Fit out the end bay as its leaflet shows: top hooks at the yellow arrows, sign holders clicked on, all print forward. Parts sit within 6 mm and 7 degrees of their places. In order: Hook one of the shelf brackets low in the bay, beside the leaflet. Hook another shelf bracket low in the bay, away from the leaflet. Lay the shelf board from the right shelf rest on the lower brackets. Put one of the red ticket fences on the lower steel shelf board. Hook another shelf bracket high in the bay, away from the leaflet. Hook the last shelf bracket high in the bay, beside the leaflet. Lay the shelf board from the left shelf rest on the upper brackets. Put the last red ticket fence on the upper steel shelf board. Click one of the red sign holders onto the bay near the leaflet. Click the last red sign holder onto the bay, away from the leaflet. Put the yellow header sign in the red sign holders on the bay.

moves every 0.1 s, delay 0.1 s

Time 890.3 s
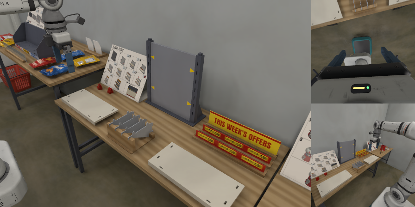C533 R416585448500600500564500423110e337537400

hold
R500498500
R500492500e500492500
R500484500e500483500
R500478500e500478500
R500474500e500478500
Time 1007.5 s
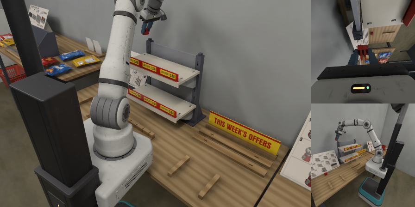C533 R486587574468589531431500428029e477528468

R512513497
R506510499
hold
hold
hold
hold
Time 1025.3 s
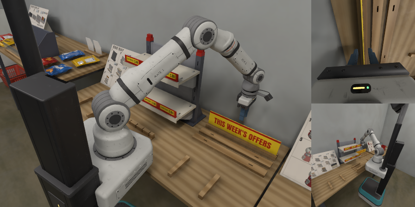C533 R608666477501600501434501425031e537553446

hold
hold
hold
hold
hold
R501511500500500500487
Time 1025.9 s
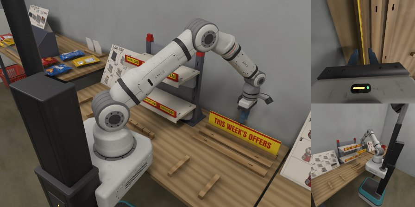C533 R608668476500600501432501427031e539555446

R501522501
R501528501
R500528500
R499524499
R500519500
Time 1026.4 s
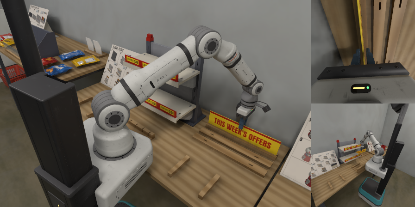C533 R609680476500600500432500427018e542562447

R500510500
R500503500
hold
R500499500500500500482
hold
hold
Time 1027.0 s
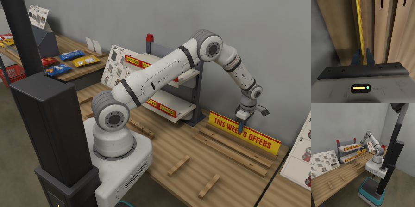C533 R609684476500600501432501427014e544565448

hold
hold
hold
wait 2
R500486500
R500471501500501500500
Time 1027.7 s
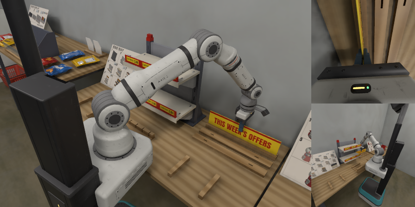C533 R609684477500600500432500427004e544565448

R501455506500504499500
R501446512500507500500
R501441518500508500500
R500440522500508500500
R497441525500507500500
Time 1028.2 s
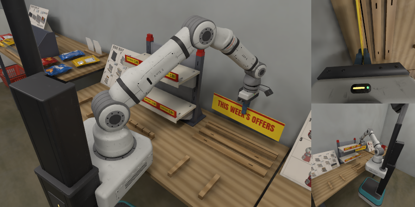C533 R609657483501600501424501434004e536553447

R494443526500505500500
R490445528500504500500
R486446530500503500500
R481448531
R476450530
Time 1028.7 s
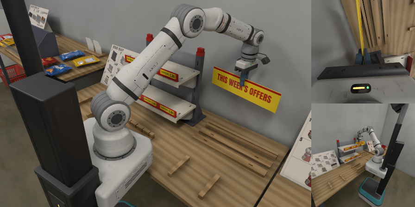C533 R604626498501600500419501441004e527545451

R472452529500498501500
R468454529500497501500
R465457529500496501500
R462458528500496500500
R459460526500496500500
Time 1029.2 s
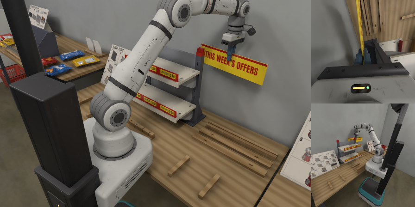C533 R587602514500600500422500437004e516537455

R457460525500496500500
R455462524500495500500
R453464523500495501500
R451466521501496501500
R450467520501497500500
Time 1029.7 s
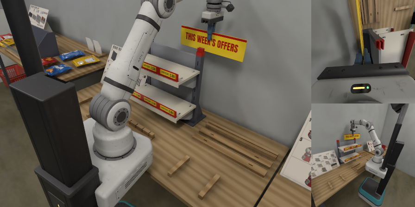C533 R563581528501600500428501431004e503530458

R448470518500497500500
R446474517500497500500
R445481516500498501500
R446488514
R458498514500499501500
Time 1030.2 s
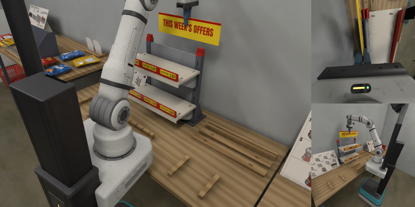C533 R534568537501600501431501428004e489525458

R471507513
R483512512
R490513509
R495508505
hold
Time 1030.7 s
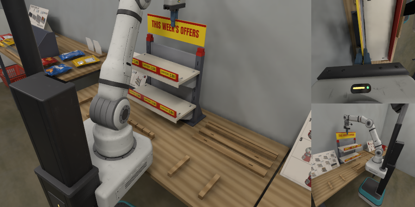C533 R522572544500600500431500427004e483524460

hold
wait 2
R501501500
R501502499
R501503499
R501504499
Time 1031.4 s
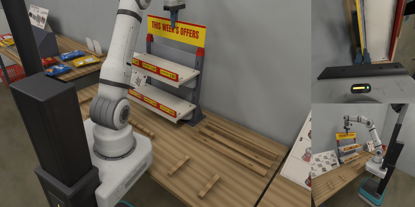C533 R522573544500600501431501427004e483524460

R500505500
R500505500
R500504500
R500504500
R500505500
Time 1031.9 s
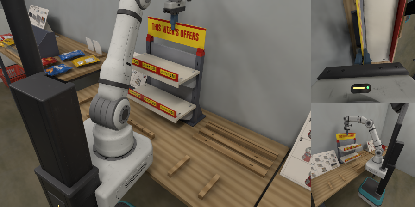C533 R523576544500600501431501427004e483524460

R500505499
R500505499
R500504500
R500503500
hold
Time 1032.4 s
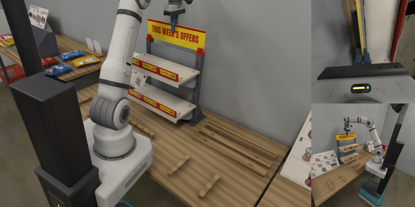C533 R523578544500600501431501427004e483524459

hold
hold
R500501500500499500515
hold
hold
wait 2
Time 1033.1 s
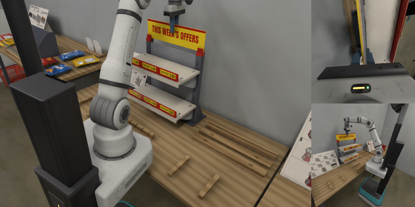C533 R523579544500600501432501427019e483524459

hold
hold
hold
R499487500500500500540
R499474499500500500540
R499464498500500500540
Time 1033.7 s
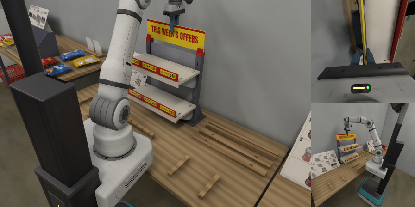C533 R523577544500600501432501427019e483524459

R496462495500500500533
R486471485
R476482474
R470489466
R469493465
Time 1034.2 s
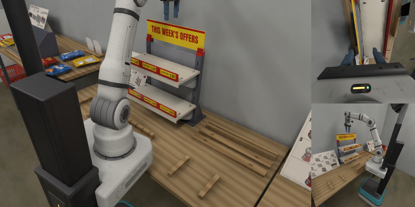C533 R517561538500600501432501427060e480520454

R476496473
R484497482
R493499492
R498500498
hold
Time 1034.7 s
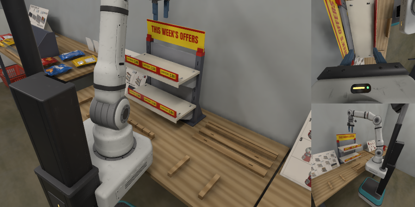C533 R506559525500600501432501427060e472514439

hold
hold
hold
hold
hold
